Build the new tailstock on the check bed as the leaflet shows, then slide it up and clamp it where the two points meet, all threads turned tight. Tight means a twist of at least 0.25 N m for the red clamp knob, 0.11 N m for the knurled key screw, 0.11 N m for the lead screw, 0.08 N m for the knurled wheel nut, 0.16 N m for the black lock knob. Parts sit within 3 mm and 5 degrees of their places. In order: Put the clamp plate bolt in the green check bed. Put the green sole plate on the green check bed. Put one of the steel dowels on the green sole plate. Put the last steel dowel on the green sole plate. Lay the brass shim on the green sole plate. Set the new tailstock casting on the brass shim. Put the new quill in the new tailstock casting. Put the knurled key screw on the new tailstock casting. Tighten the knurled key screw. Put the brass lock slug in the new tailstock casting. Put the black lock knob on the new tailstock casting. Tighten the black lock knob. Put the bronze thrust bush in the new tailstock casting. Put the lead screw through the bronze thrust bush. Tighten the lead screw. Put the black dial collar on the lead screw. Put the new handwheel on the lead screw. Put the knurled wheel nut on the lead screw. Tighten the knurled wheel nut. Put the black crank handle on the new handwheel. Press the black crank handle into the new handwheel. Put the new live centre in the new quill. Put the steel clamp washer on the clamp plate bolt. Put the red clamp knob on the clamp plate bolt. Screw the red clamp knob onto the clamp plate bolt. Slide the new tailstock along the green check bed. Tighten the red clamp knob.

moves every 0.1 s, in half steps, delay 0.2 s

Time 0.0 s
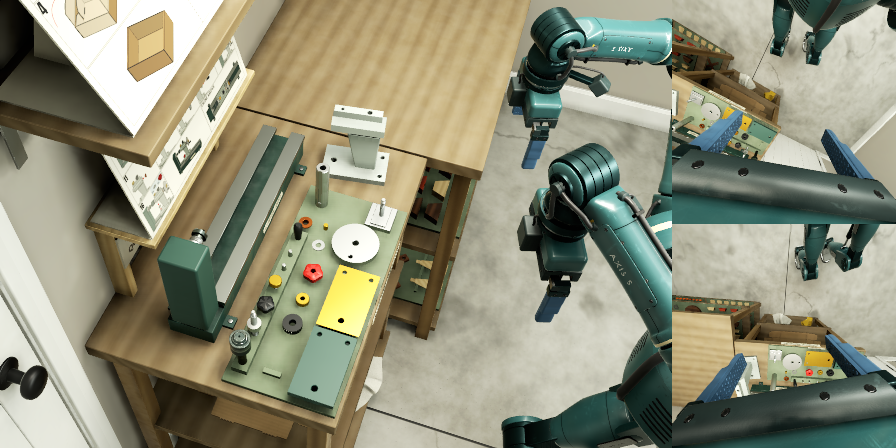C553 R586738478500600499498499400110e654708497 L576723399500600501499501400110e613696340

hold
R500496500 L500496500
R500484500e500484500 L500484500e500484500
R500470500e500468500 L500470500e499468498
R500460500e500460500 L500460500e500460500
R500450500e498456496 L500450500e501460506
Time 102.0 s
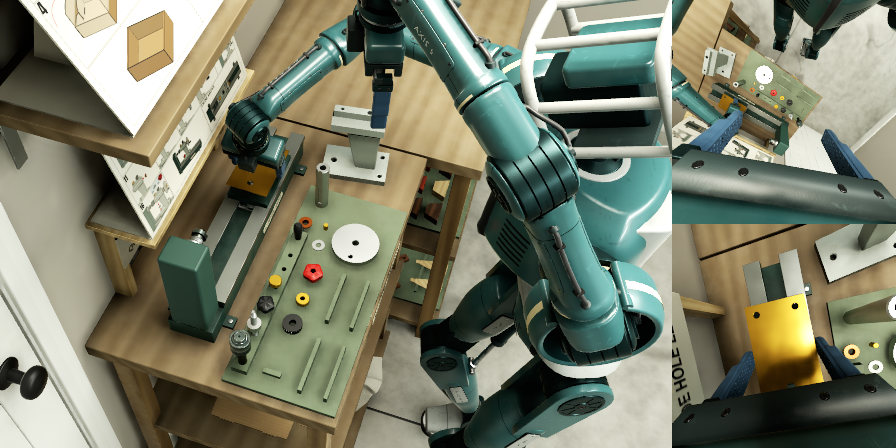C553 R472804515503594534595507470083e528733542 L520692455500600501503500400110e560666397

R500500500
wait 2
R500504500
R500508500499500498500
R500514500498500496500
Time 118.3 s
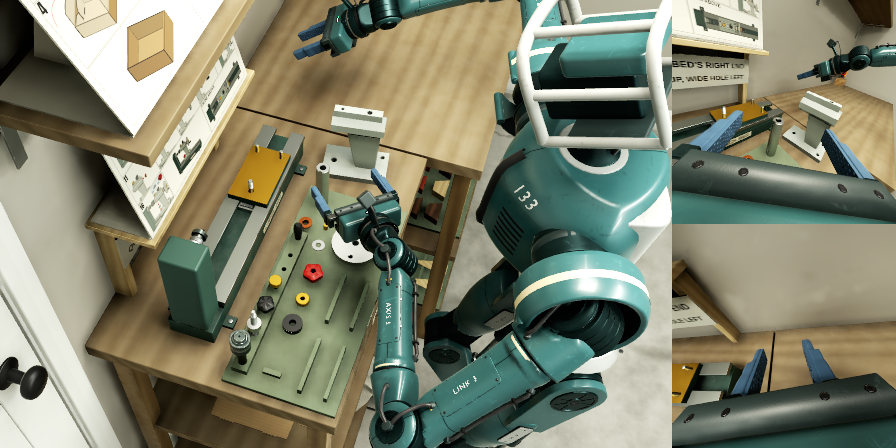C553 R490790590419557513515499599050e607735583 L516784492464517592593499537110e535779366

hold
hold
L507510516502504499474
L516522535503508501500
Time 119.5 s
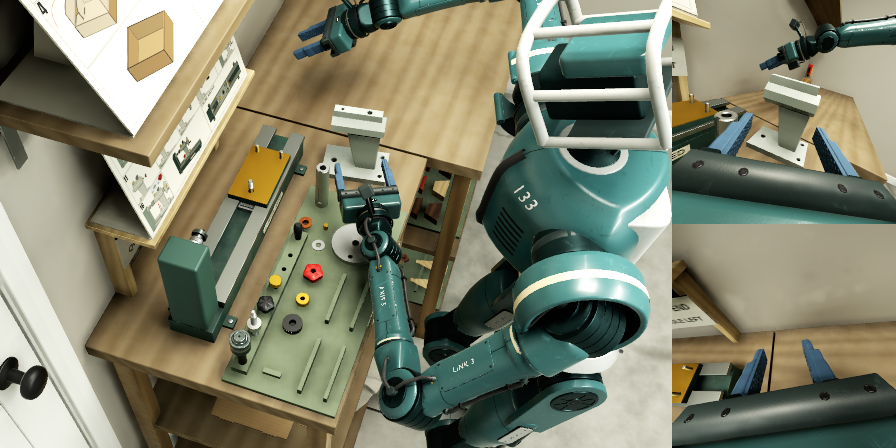C553 R490790590419557513515499599050e607735583 L526800517490504599600500510084e540790385

L501516526503506501500
hold
hold
hold
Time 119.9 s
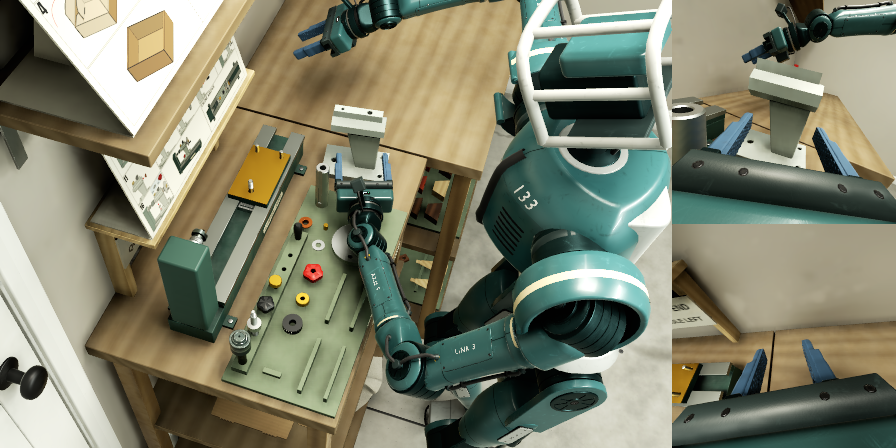C553 R490790590419557513515499599050e607735583 L526805526500500600600500500084e544793399

hold
L501498508
L503496516
L505494522500502500500
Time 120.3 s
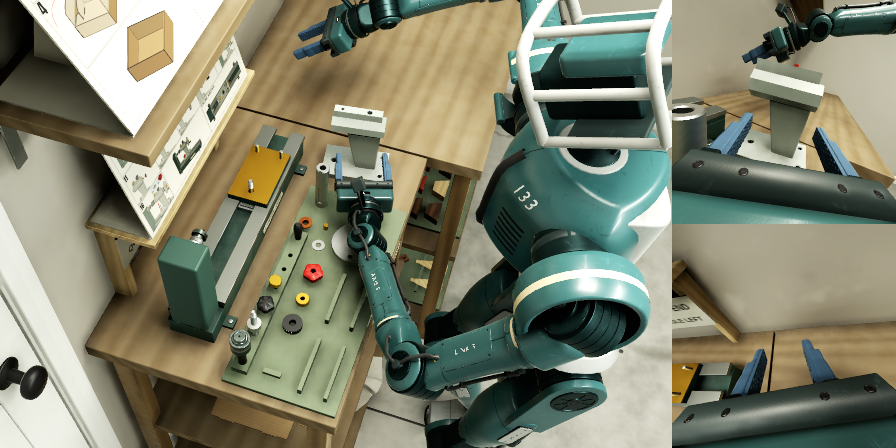C553 R490790590419557513515499599050e607735583 L526805526499500600600500501084e544793399

L508494527
L507494530499502498500
L504498533
L500500535
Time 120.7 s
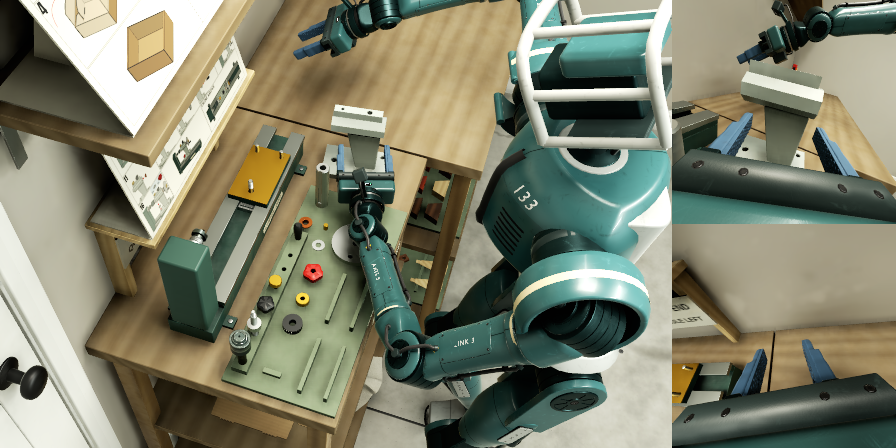C553 R490790590419557513515499599050e607735583 L528804532500500600600500500084e544792403

L500500535
L501500532
L501500532
L501500528
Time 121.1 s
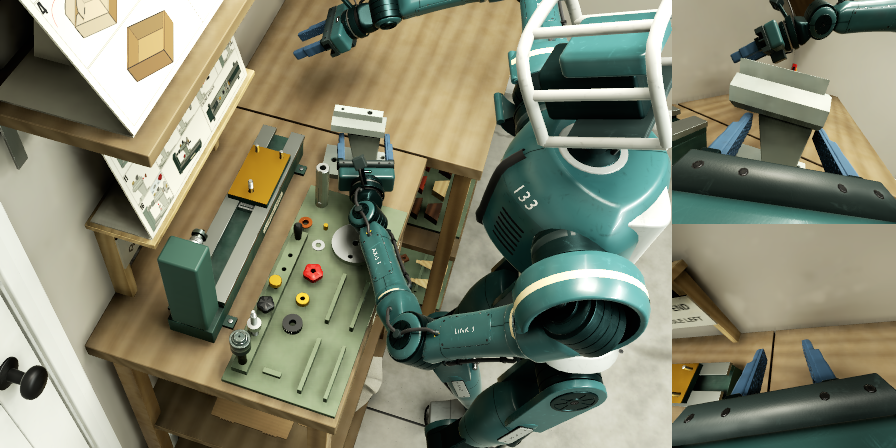C553 R490790590419557513515499599050e607735583 L528803540501500600600499499084e545791411

L500500520
hold
L499500503
L500502500500500500460
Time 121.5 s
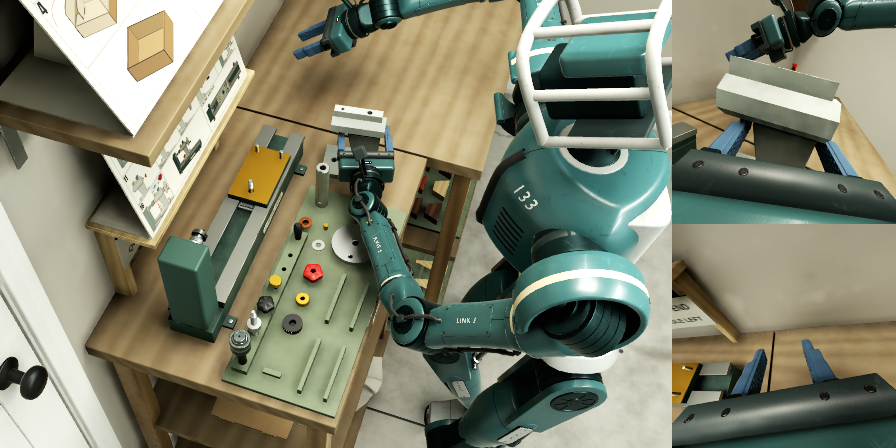C553 R490790590419557513515499599050e607735583 L528803545501500600600499499084e546789418

L500500500500500500460
L500500500500500500460
L500500500500500500460
L502500499500500500490
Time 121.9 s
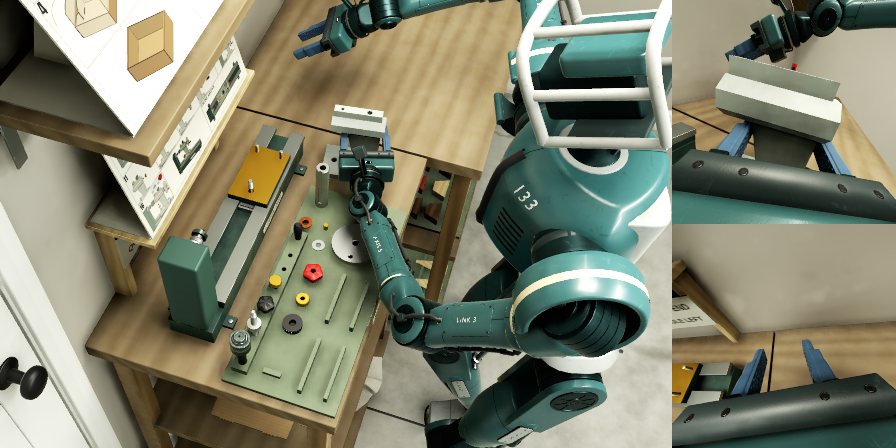C553 R490790590419557513515499599050e607735583 L528803545501500600600499499071e547789419

L502500499500500500490
L502500499500500500490
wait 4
L500484500
L500466500
L500450500
L503432501
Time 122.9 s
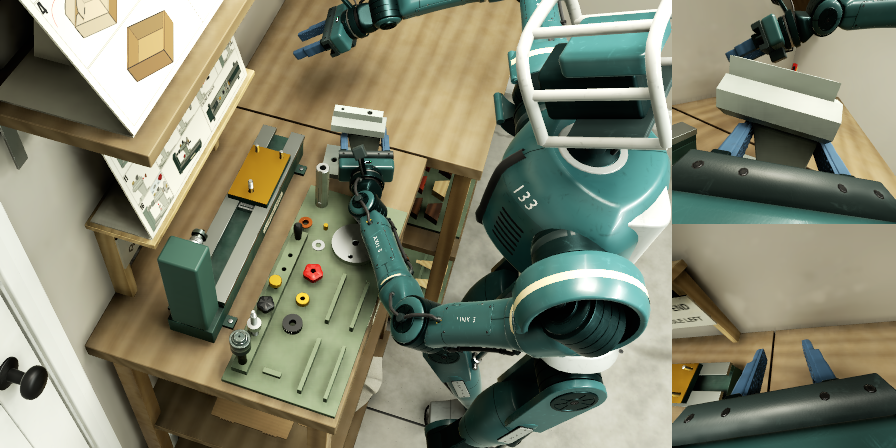C553 R490790590419557512515499599050e607735583 L528804545501501600600499499071e546789418

L509420505
L511422504
L505444502
hold
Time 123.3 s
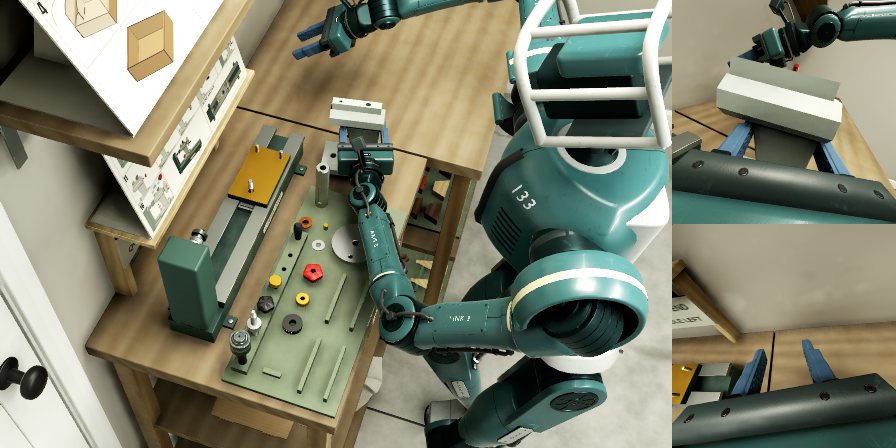C553 R490790590419557512515499599050e607735583 L527797545500502600600498500071e541785416

hold
hold
hold
hold
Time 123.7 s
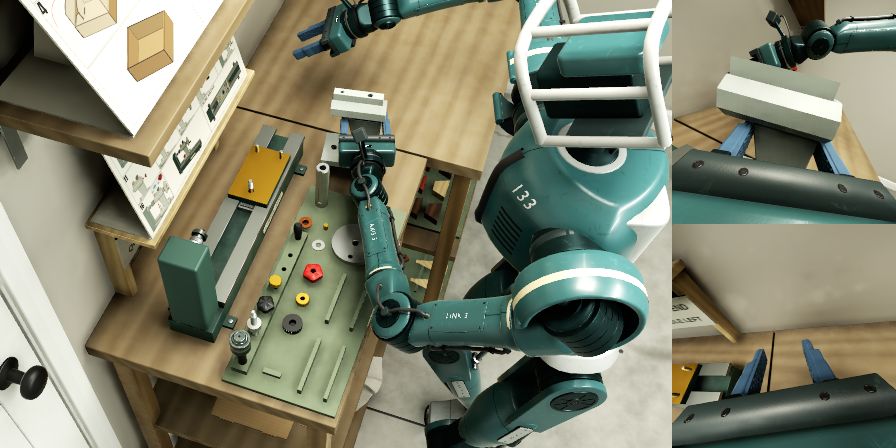C553 R490790591419557512515500599050e607735583 L527792545501502600600498499071e538783416

R499498494 L501480497505500502500 B500500499
R493498485500498500500 L496480491 B500498497
R485496476500496500500 L490482483503496501500 B499496493
R478496470500496500500 L485480476 B498494489
R472498462500496500500 L482480471503496503500 B498493486
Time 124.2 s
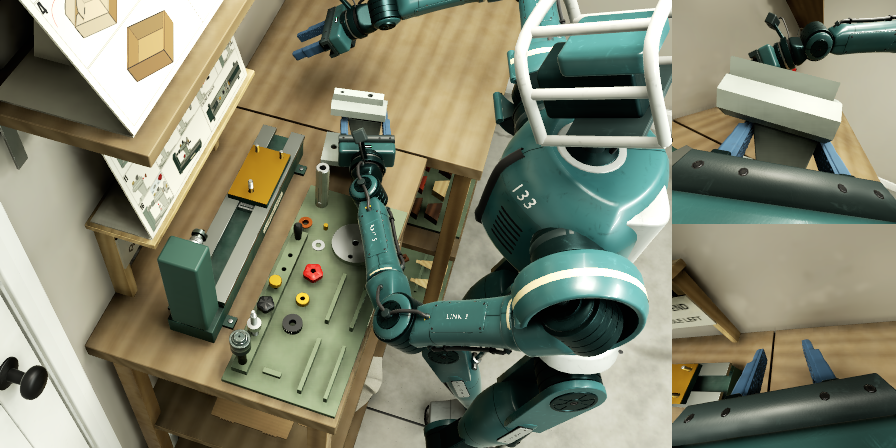C553 R490790590419557512515499599050e607735583 L527792545501501600600498499071e539784415

R466498454501494502500 L477480464503494503500 B498492484
R460498445501492502500 L470482458503492503500 B497490482
R457496443500492500500 L469480455505492502500 B497489480
R457496443500492500500 L471478456505492502500 B497489479
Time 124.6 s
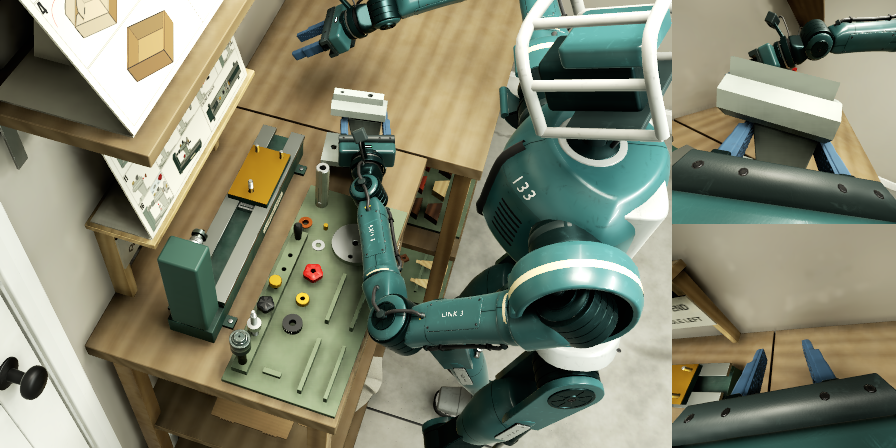C553 R490790590419557513515499599050e606735587 L527792544501502600600498499071e536784415

R456496441500490500500 L471478454503492501500 B497489479
R456496441500490500500 L468480453503492501500 B497489479
R458496444500492500500 L470480457503494503500 B497490480
R462496449500494500500 L474480461503494503500 B497491482
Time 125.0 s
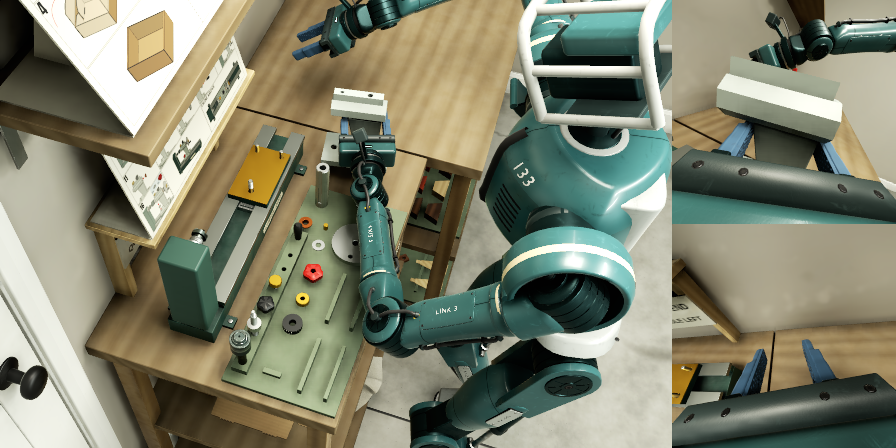C553 R490790590419557512514500599050e606735592 L527792545500502600600498500071e534786415

R467496456501494502500 L476478465503494503500 B498492484
R475496463501494502500 L480480470503494503500 B498493487
R481498473 L486480478 B498495490
R489496481500498500500 L492480486 B499497493
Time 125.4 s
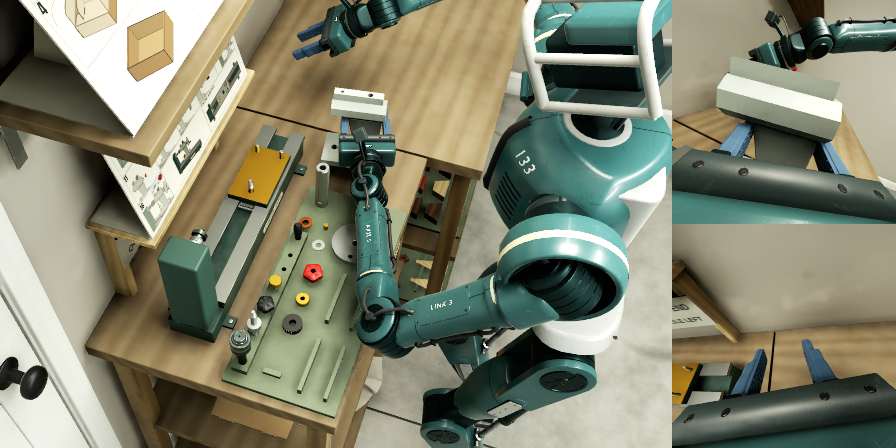C553 R490790590419557512515500599050e606735595 L528792545501502600600498499071e532786415

R495496489e487494499 L499476492505500502500
hold
hold
hold
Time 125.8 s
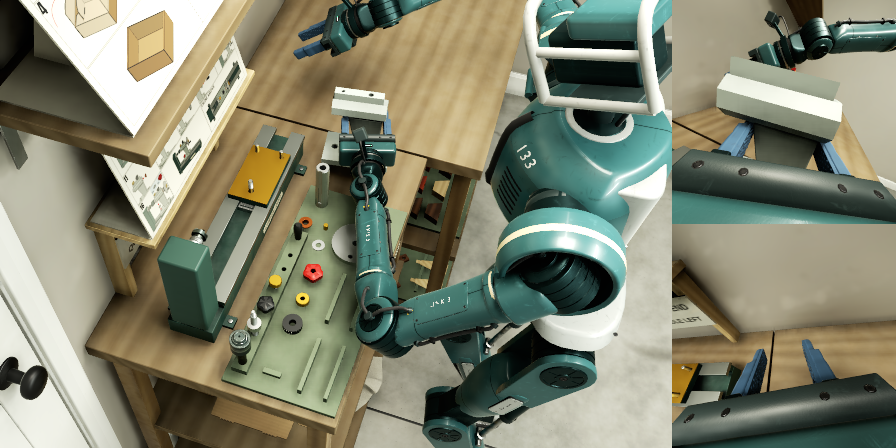C553 R490790591419557512515500599050e606735597 L528792545501501600600498499071e532786415

hold
L493468499500486500500
L478446501501470502500
R503496497 L462424497504460505500
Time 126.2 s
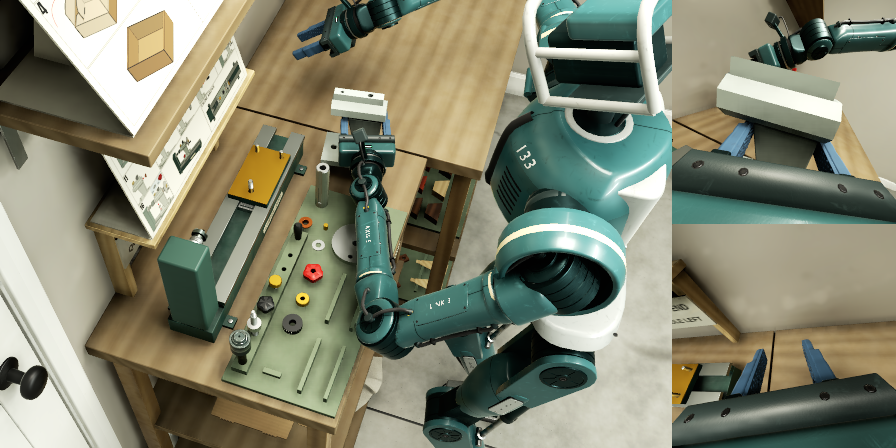C553 R490790590419557512515500599050e605734597 L528792545501501600600498499071e532787415

L447416495506454504500
L432422489504450505500
L426430483504448505500e523516536
L421438476504448505500e528518538
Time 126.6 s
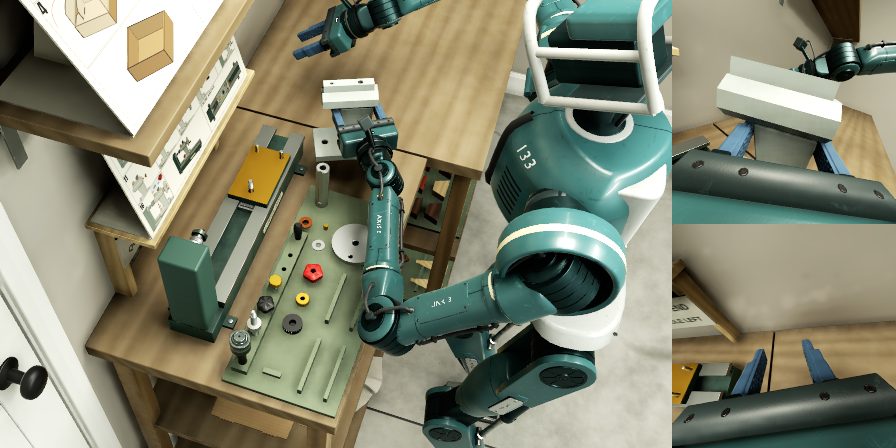C553 R490790590419557512515500599050e605734597 L519783545471503596596499529071e533787417

L421446470504450505500e520508539
L420454463504450505500e515500537
L419462457503448503500e513498538
L424470453502448505500e511494539
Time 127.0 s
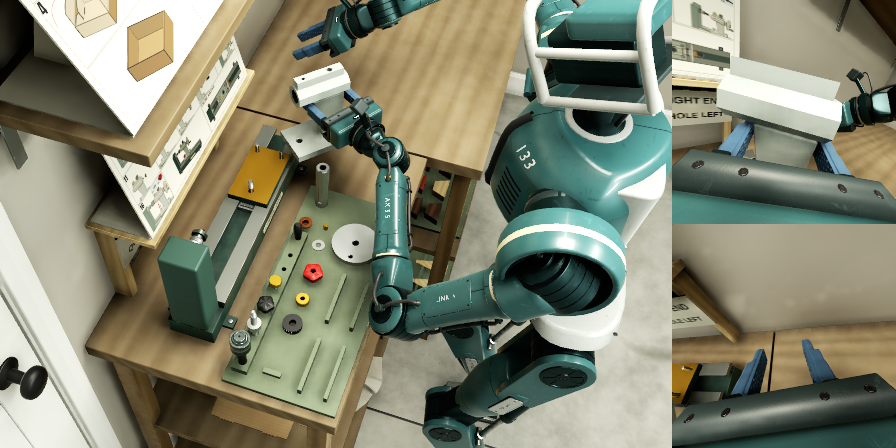C553 R490790590419557512515500599050e605735597 L501774541436502577577500564071e538790425

R502498495 L427476449501448506500
R499502474500496500500 L429484449501450506500
R498508451500492500500 L432486451501454506500
R494514428500490500500 L447488460501462506500
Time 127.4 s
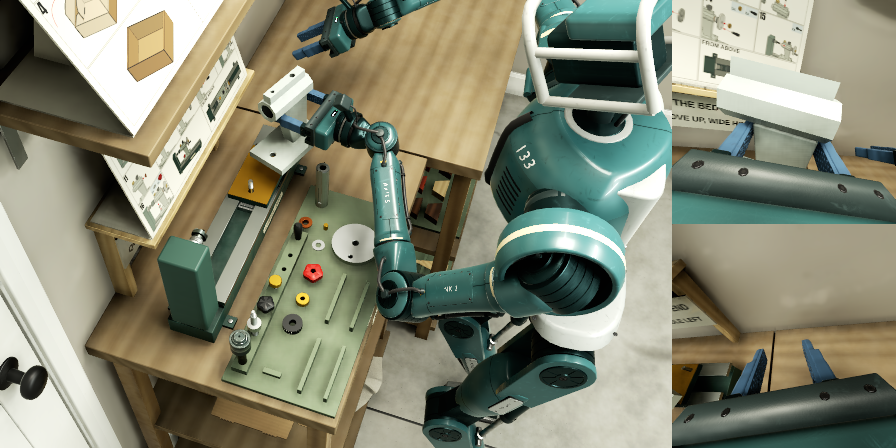C553 R490790590419557512515500599050e605735597 L482772531411501545545500589071e542790434

R494518413500488500500 L465486472501472506500
R493518407500486500500 L488482488
R493518407501486502500 L501476497500498504500
R493518407501486502500
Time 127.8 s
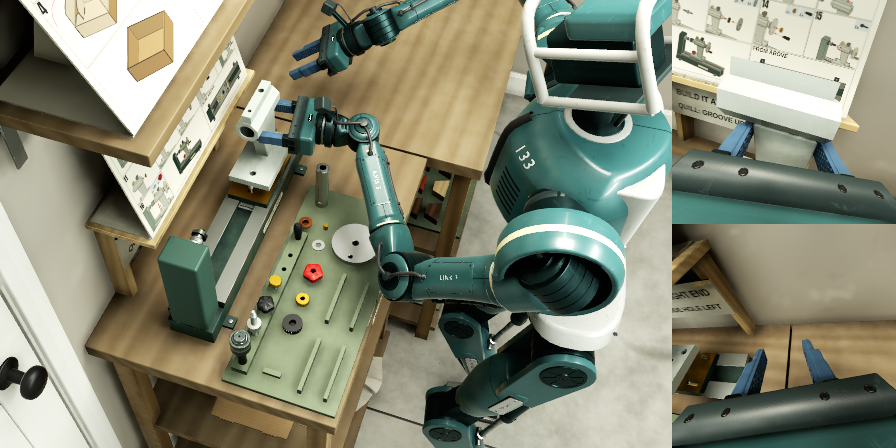C553 R488794575419558506508500600050e600737596 L469774522401501516516499599071e542786441

R493518411500488500500
R493514426500490500500
R498510446500492500500
R501502473
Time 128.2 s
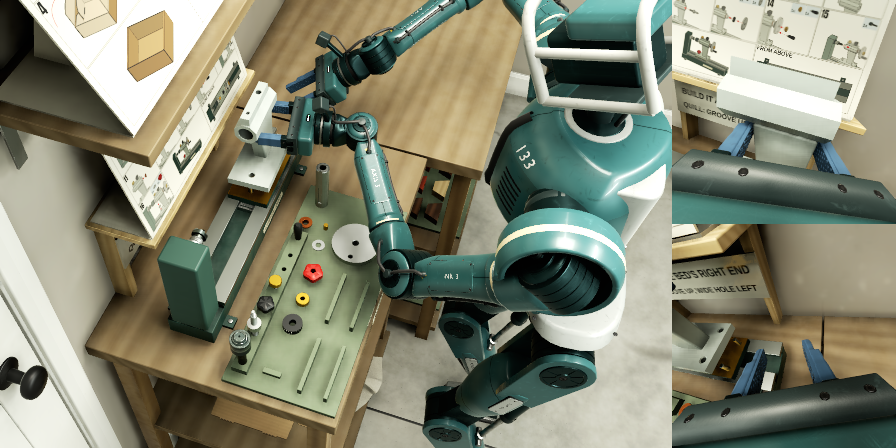C553 R485799555418558498497500600050e591741593 L469774522401501515515499599071e542786441

R503498492
hold
hold
hold
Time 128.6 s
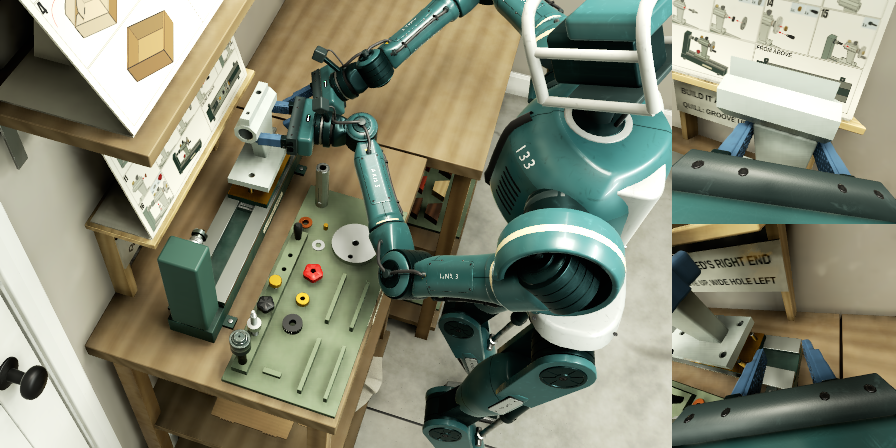C553 R484801548419558495494500600050e588743592 L469775522401501515515499599071e542786441

hold
R508494499
hold
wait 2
L502480504500502509500
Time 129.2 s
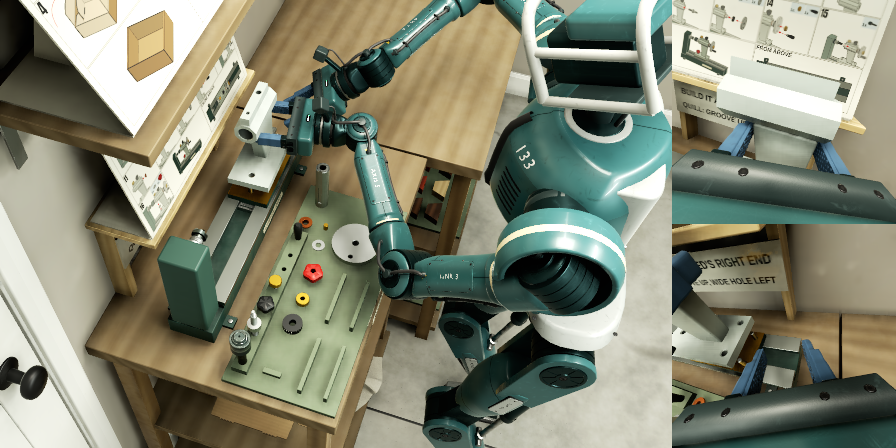C553 R485800548419558495494500600050e588742592 L469775522401501515515499599071e542786441

L499484507500504511500
L500484504500504509500
hold
L504474498498500505500
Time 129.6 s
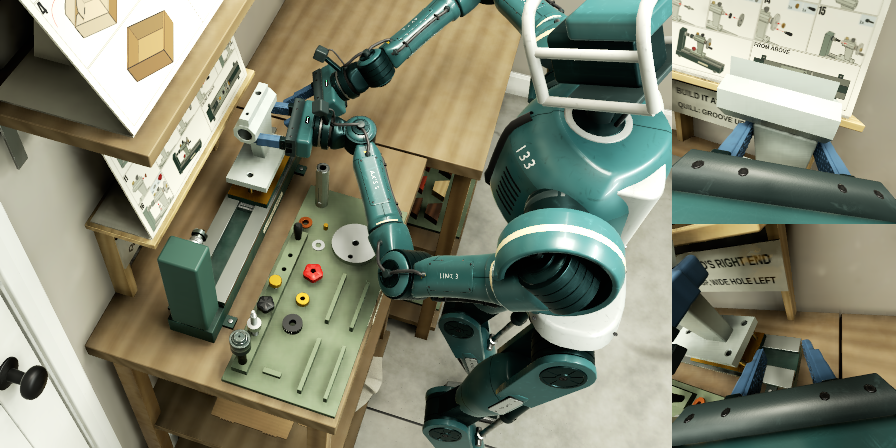C553 R485800548419558495494500600050e588742592 L468776523401499517517499599071e542786441

hold
L504474500
L504478500
L504482500
L504486500
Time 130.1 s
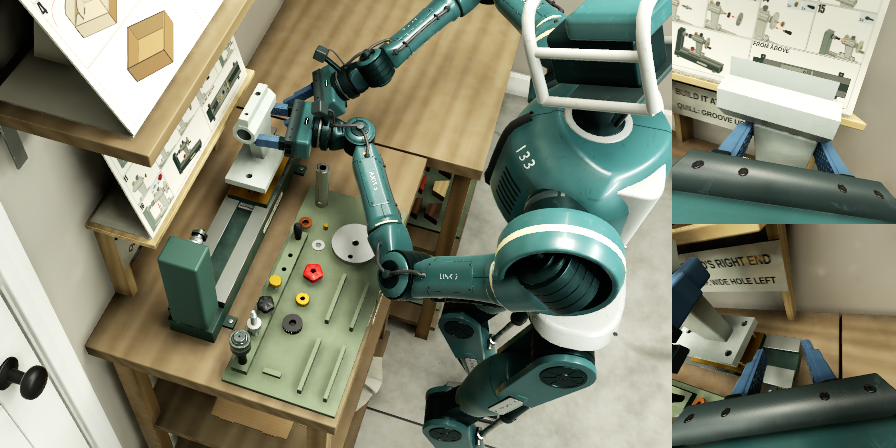C553 R485800548419558495494500600050e588742592 L468776523401498517517500599071e542786441

L504486500
L504488498501500506500
L504488498
L504488498
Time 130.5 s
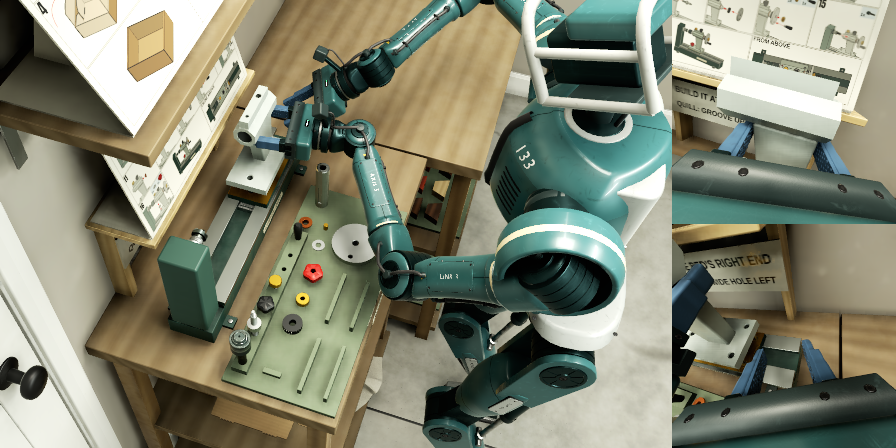C553 R485800548419558495494500600050e588742592 L468778523401498517517500599071e542787441

L504484498
L504486498
L504488498498500505500
L504488500
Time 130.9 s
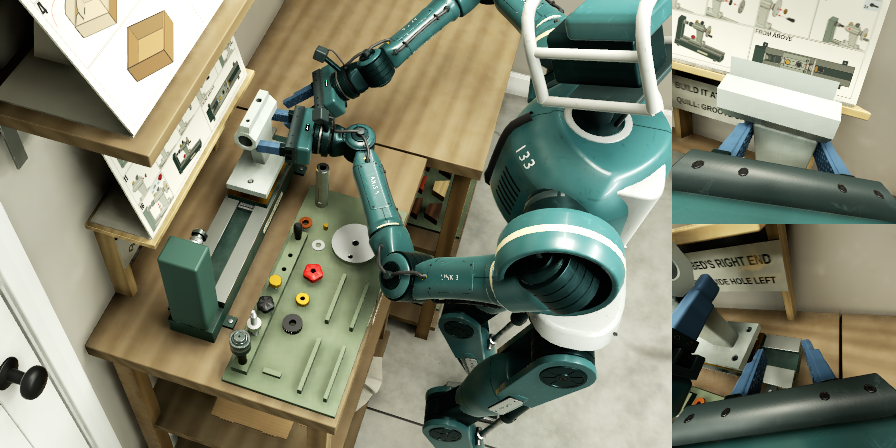C553 R485800548419558495494500600050e588742592 L468780522401498517517500599071e543787441

L503486501
L503488501
L504488500
L504488500
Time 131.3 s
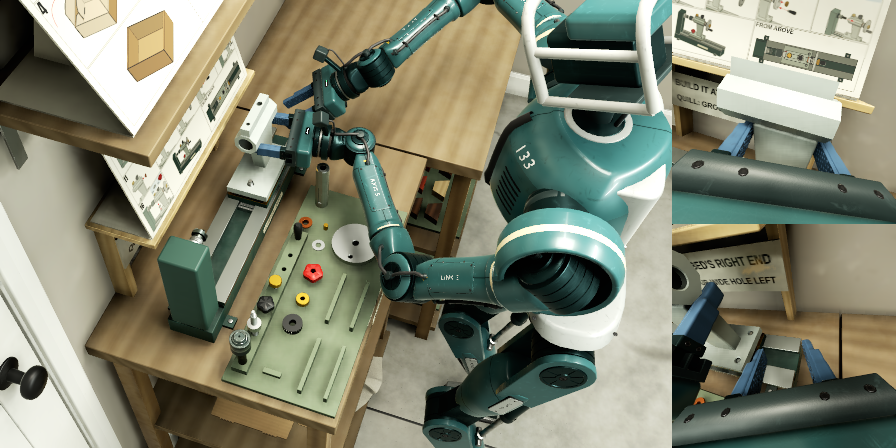C553 R485800548419558495494500600050e588742592 L468783522401498517517500599071e543788441

L504484498
L502482499
hold
hold
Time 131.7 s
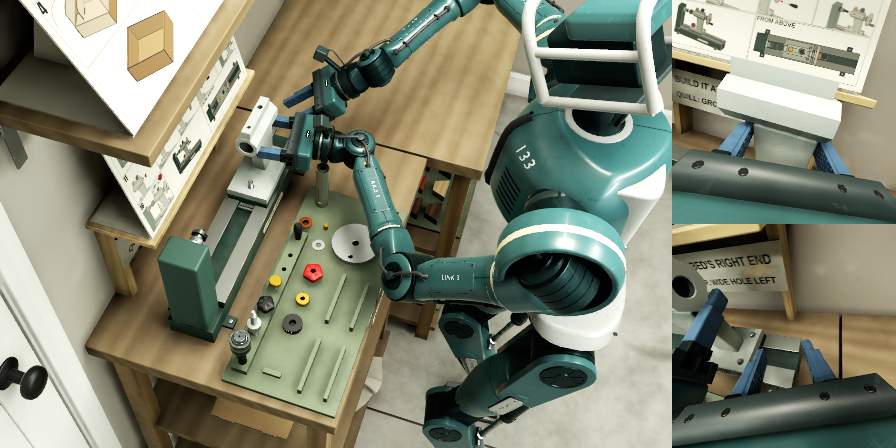C553 R485800548419558495494500600050e588742592 L468785522401497517517500599071e544788441

L502482499
L502484499498500505500
L502490499
L502502499499500503515
L502504499
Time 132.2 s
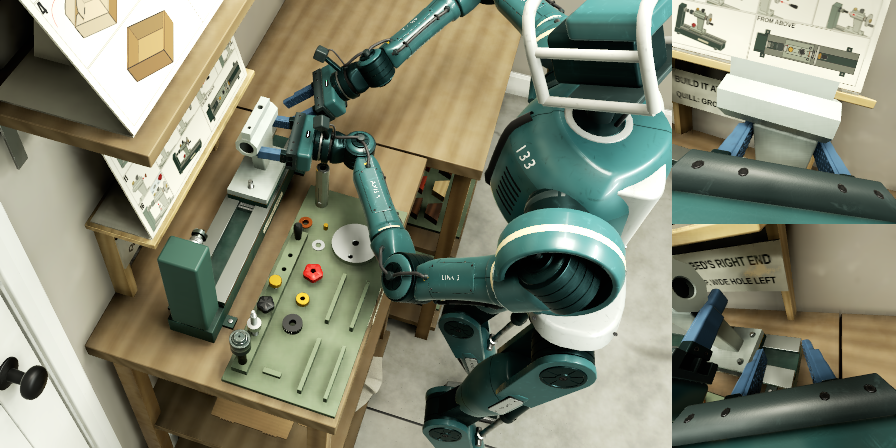C553 R485800548419558495494500600050e588742592 L468785522402496517517500599071e544788441

hold
hold
hold
L498506495498498501500
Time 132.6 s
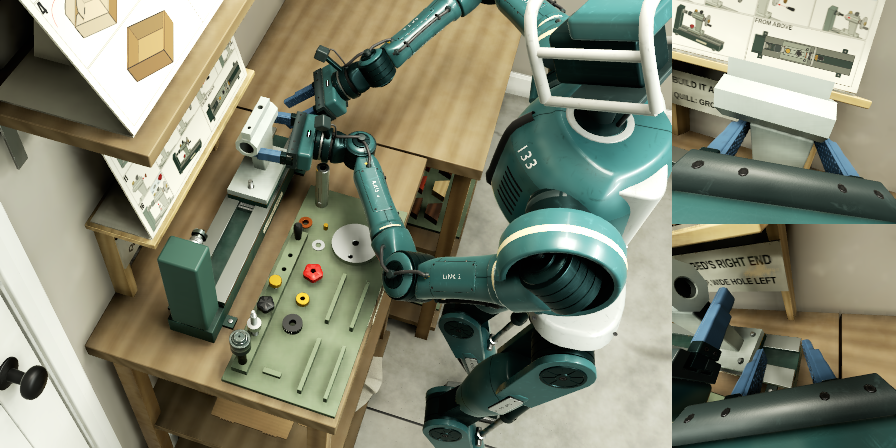C553 R485800548418558495494500600050e588742592 L469784523402495518518499598085e544788441

L498506496
hold
hold
hold
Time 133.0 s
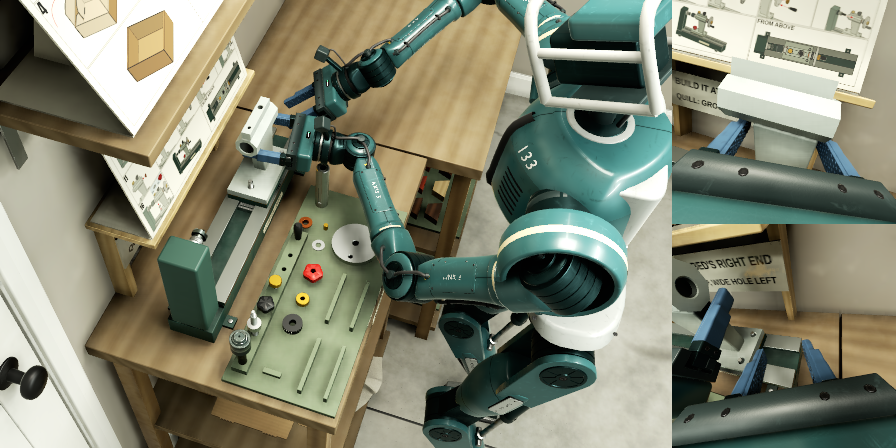C553 R485800548418558495494500600050e588742592 L468785522402494517517500599086e544788441

hold
L504508500498500486500
L513514499496500476500
L524510496496500476500
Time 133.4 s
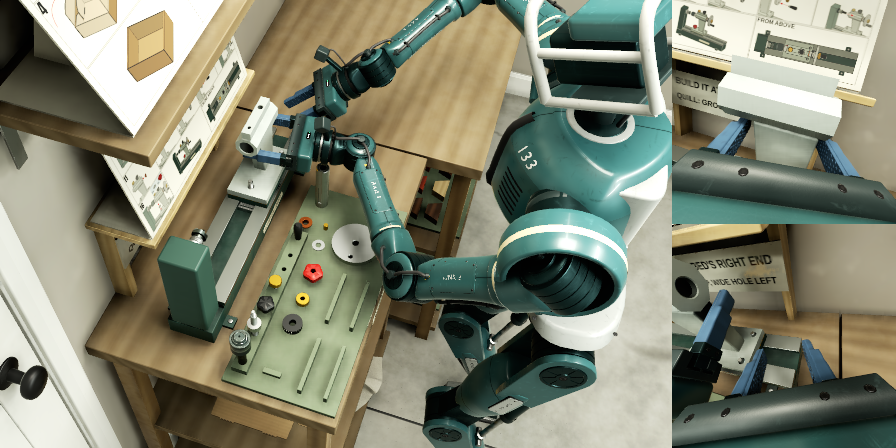C553 R485800548418558495494500600050e588742592 L468785522402495517517500599086e544788441

L536504493497498479500
L545498493498498481500
L547490492498500481500
L549480491497500484500
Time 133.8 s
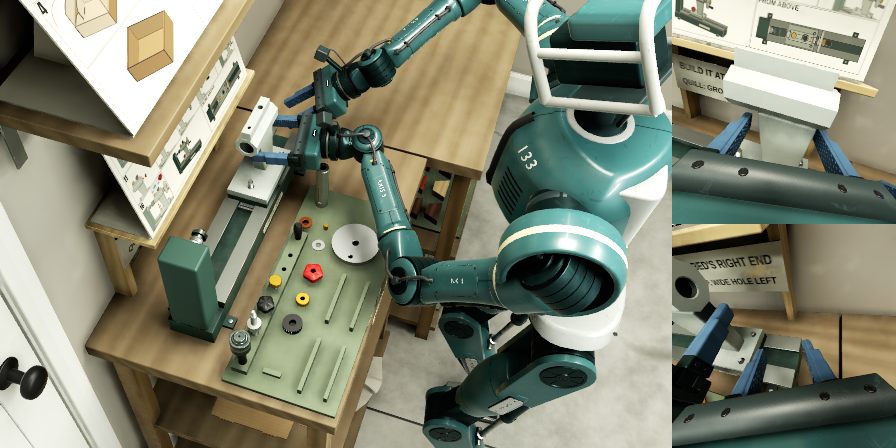C553 R485800548418558495494500600050e588742592 L474787521402512516517500599086e547790440

L552472488496500486500
L545470464498510490500
L535476436500520496500
L520488412502524499500
